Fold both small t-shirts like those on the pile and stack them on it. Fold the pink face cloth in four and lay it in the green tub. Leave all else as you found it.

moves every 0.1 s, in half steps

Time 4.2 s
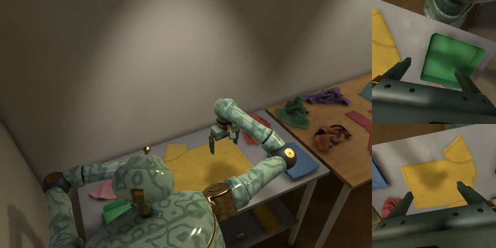C539 R531723482500600500411500454110e582699440 L449747427500600499411499454110e379690409

hold
B500499500
B499495499
R501500498 B499489499
R503500499 L503498499 B498483498
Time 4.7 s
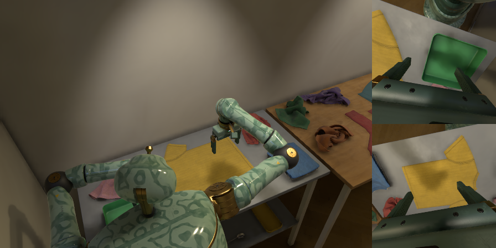C539 R534723482500600500411500454110e585699441 L452747429500600499411500454110e381690410

B498478498
B497472497
B497468497
B496463497
B496460496
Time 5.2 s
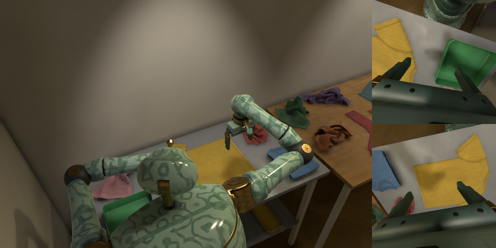C539 R550723488500600500411500455110e599699446 L468746435500600499411499455110e395689416

B495456495
B495453495
B495450495
B495447495
B495447495
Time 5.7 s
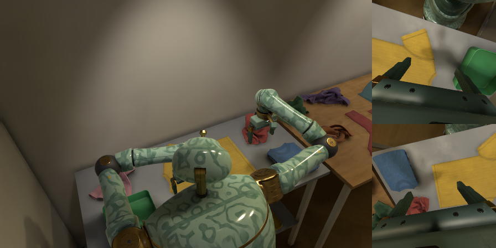C539 R577723496500600500410500457110e625699453 L493746445500600499410499457110e420689427

B494446495
B494446494
B494446494
B495447495
L500500500 B495448495
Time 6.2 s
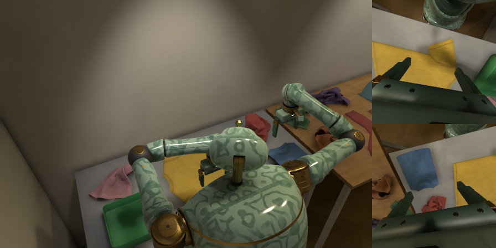C539 R606723505500600500409500458110e653699460 L522746455500600499409499458110e448689439

B495451495
B495454495
B495457496
B496460496
B497464497
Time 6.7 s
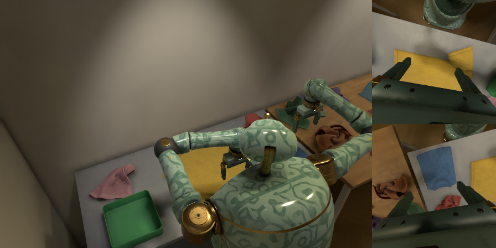C539 R630723511500600500408500460110e677699466 L545746462500600499408499460110e472689448

B497469497
B497474497
B498480498
B498485498
B499490499
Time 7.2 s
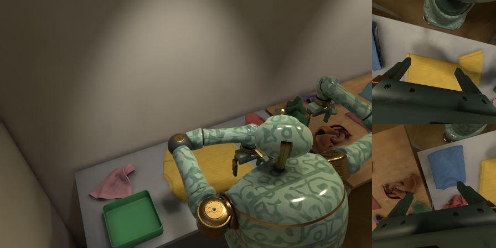C539 R642723514500600500408500461110e690699469 L556747466500600499408499461110e484689453

hold
hold
hold
hold
hold
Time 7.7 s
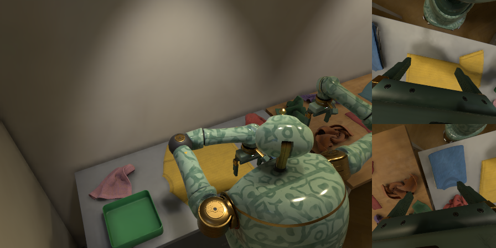C539 R643723514500600500408500461110e691699469 L557746466500600499408499461110e485689453

R484504495500486500494 L490502493500514500495
R466508490500472500489 L479504489500526500490
R454510486500466500500e489508521 L471506486500532500500
R452512485500468500494e486506522 L470506483500534500495
R449512483500466500500e484506525 L467508481500534500500
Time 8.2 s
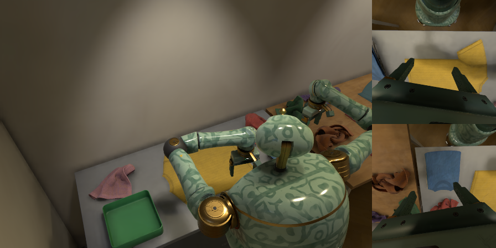C539 R633726512500600500420500439093e688700473 L551748463500600499401500484095e480693451

R445516481500466500495e479508529 L465510480500534500496
R443518482500466500500e475506531 L463510480500532500500
R440520482499466502494e475506531 L463510480500532500495
R437522480499466502500e471502534 L461512479501532503500
R435524479500468500495e467504536 L460516476501534503495
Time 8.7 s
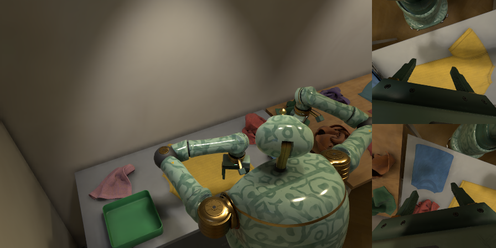C539 R617732507500600500443500418077e681702482 L541751458500600500401500514081e470699446

R435528479500468500500e460512539 L458516477500534500500
R433532478500466500494 L456518476500532500495
R433536478499466502500 L456518476499532502500
R435538479499466502494 L456520476499534502495
R437540480501466503500 L459522475500534500500e464540460
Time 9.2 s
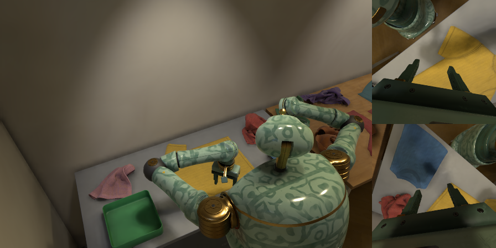C539 R600741502500600500470500405065e670707492 L530756452500600500410500543071e460707438

R438544478502466501495 L458524477500532500495e466544456
R441546480500466500500 L459526478500532500500
R445550481500466500494 L459528478499532502495
R450552482499466502500 L463530480501534503500
R454552482499466502495 L467530481502534501496
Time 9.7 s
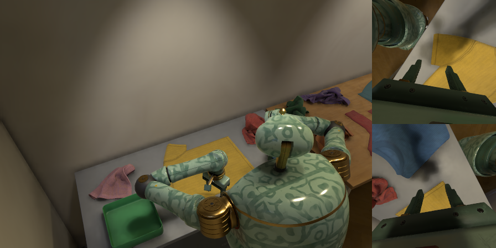C539 R585754497500600499501499400049e656719497 L519763447500600500427500568057e452717426

R458554484502466501500 L469532482500534500500
R462554485502468501494 L470532483499532502495
R468552486500468500500 L475532486499532502500e489538459
R473552490500466500495 L479532489500532500495e492540457
R479550491502468501500 L481530490500530500500e495536461
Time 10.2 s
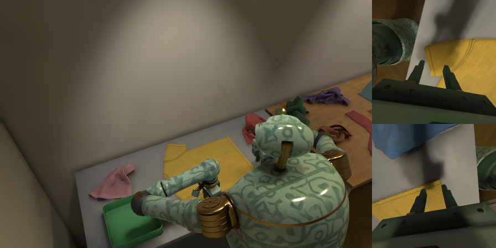C539 R577768494501600500531499405038e646733496 L513772443500600500450500587047e448727414

R482548491501472503494 L483530489502528501495
R486544493500484500500e490536482 L488528492502518501500
R487538494500494500500 L490526493
R493524496 L493516496
hold
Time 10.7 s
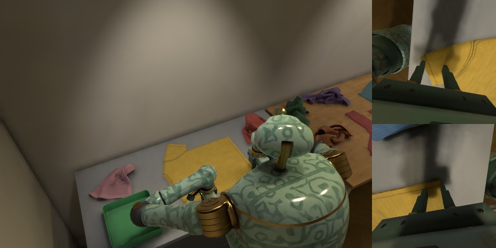C539 R574778492500600500541500409032e643743491 L510778442500600500460500592042e447733406

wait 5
R501498498
hold
R500498500
hold
R500500500
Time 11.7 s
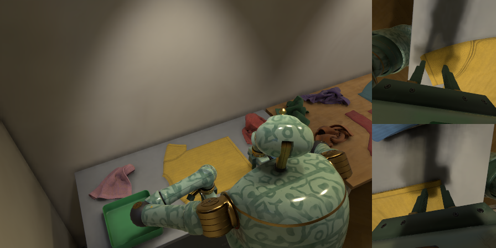C539 R574778492500600500540500409032e643743491 L510778442500600500460500592042e447733406

R501506498 L501506498
R501514498 L501514498
R501518498 L501518498
R502516501 L499518497
R500516500 L499518497
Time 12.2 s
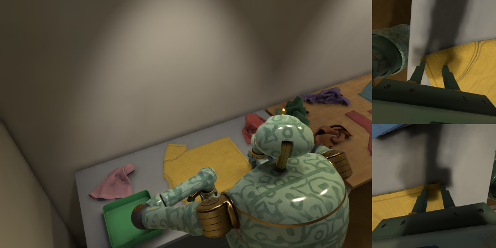C539 R574781492500600500540500409032e644745489 L510782442500600500460500591042e448736405

R500516500 L499516497
L501510498
hold
R501500498
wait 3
R500502500 L500502500
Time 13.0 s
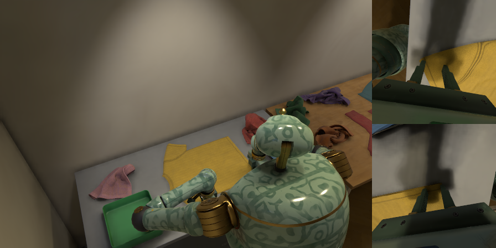C539 R574783492500600500540500409032e644747488 L510783441500600500460500592042e448737404

R500504500500500500496 L500504500500500500494
L499504502
R499504502500500500495 L498504503500500500490
R499504504 L497504505500500500490
R499502504500500500496 L496504507500500500490
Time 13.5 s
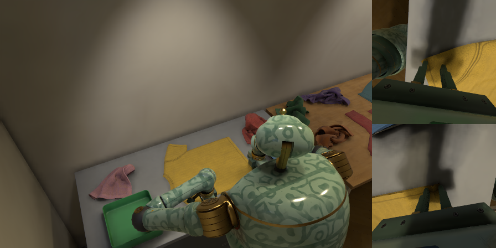C539 R574783493500600500540500409019e643747488 L510783442501600500460501592032e448737404

R498502506 L496504507502500501492
R497502505498500499495 L496504507501500503490
L496504507501500503490
R498504503500500500496 L497504508500500500490
R497504505 L497504508
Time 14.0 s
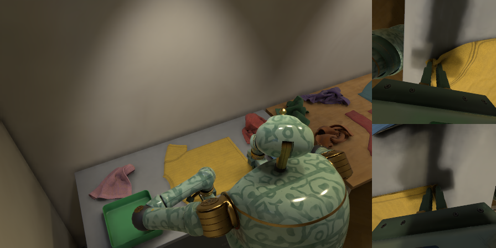C539 R573783494500600500540500409010e643747488 L509783443500600500460501592013e448737404

R498502506500500500497 L496504507500500500496
L496504507
R499504504 L496504507502500501495
R497504505 L496504507
R497502505 L496504507
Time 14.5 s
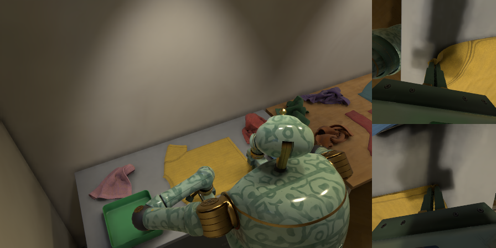C539 R573783495500600500540500409005e642747488 L509783445500600500460500592003e448737405

hold
L498504503
hold
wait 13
R499500502498500499500 L498492503498500499500
R499496502494500498500 L498480503
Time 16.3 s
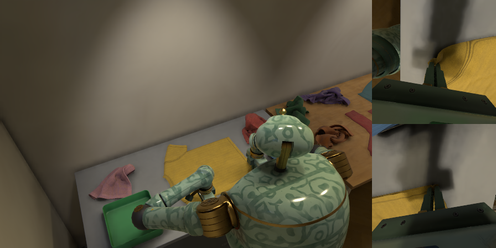C539 R573783495501600499540499409005e642746489 L508782445501600499460501592003e448736405

R499492502494500498500 L498470506496500499500
R499490502494500498500 L498466506496500499500
R501488503493500496500 L495462511495500497500
R498488503492500495500 L493462514495500497500e496476517
R497488505492500497500 L492462519494500498500e497476519
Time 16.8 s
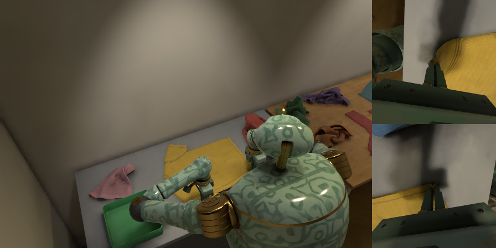C539 R572781496504600492540491409005e640743492 L507773448502600495460506591003e447729409

R497488505492500497500 L490462522494500498500
R497486508491500496500 L487460530493500496500
R496486509491500496500 L485460533493500496500
R496488514491500496500 L484464540494500498500
R496488514491500496500 L481468543494500498500
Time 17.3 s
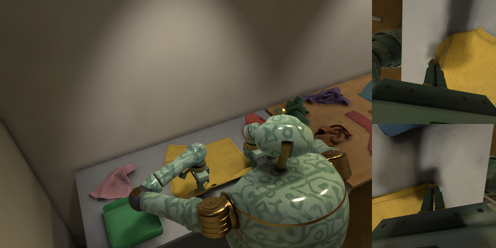C539 R571777499507598484540483410005e638739495 L503764457505599489460512591003e446722415

R494488513489500495500 L477470550493500496500
R493488514489500495500 L475474553493500496500
R492490516489500495500 L474482555494500498500e515490529
R493492517491500496500e481478514 L475488556494500498500
R493494517491500496500e483476515 L474492557494500498500
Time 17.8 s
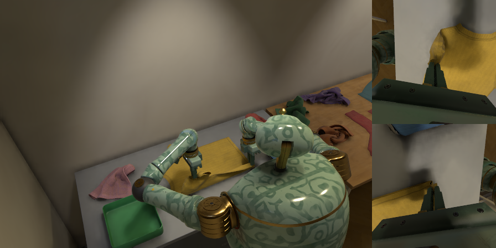C539 R569775503511596475539472412005e633733499 L497759471508598482461519590003e449717423

R492494516491500496500e481476514 L474498557493500496500
R492498516489500495500e478480512 L475506556493500496500
R493500514489500495500e477482509 L477510554494500498500
R494502513491500496500 L477516550496500499500
R494502513493500496500 L479522546494500498500
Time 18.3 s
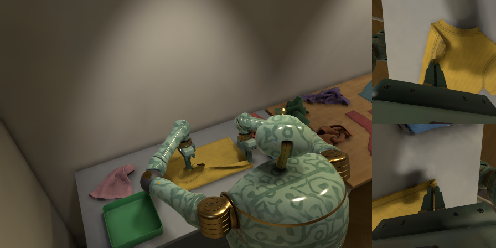C539 R567775507515593465538462415005e628728501 L490761486511596476461527588003e456717432

R495504511492500495500 L481528540495500497500
R495504511491500496500 L483530537495500497500
R497506508491500496500e482488505 L486532529496500499500
R498508506491500496500e482486505 L489534524496500499500
R498506506492500497500 L491536521496500499500
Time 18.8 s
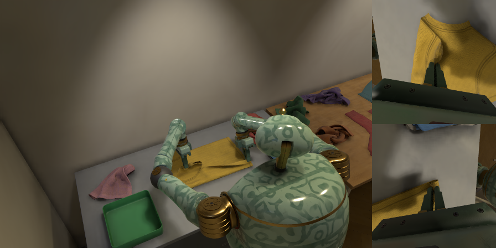C539 R566777510518589457536454419005e622726502 L487769494513595470462533587003e465720439

R498506506493500496500 L492536516496500499500
R499508502493500496500 L495534511496500499500
R499508502495500497500 L497532508497500498500
R500508500494500498500 L498530503497500498500
R500506500494500498500 L499528502497500498500
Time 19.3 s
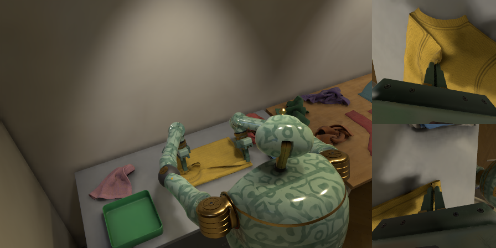C539 R566779511521585452534448422005e618726502 L485778497515593466463537585003e472724443

R500504500 L500516500
L500506500
hold
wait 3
L499498497
hold
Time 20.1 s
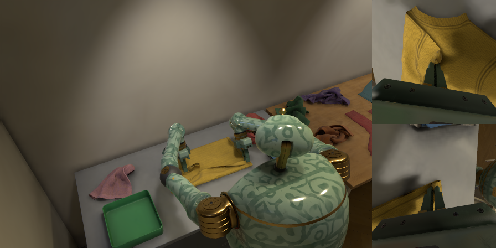C539 R566779511521585452534447422005e617726502 L485779497515593466463537585003e473725443

L501498498
L501498498
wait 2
L501490498
L502480497
L503474495
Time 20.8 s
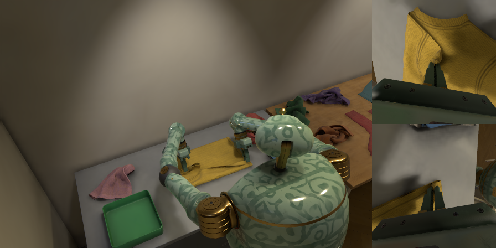C539 R566779511521585452534447422005e617726502 L486777497515593466463537585003e472724443

L503474492
L507478490
L509484487
L508496484
L508506484
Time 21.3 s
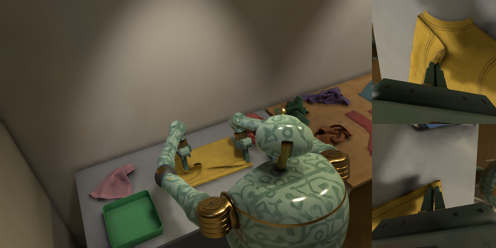C539 R566779511521585452534447422005e617726502 L487773494515593466463537585003e468722441

L507516486
L505520492
L504522493
L503522495
L501512498
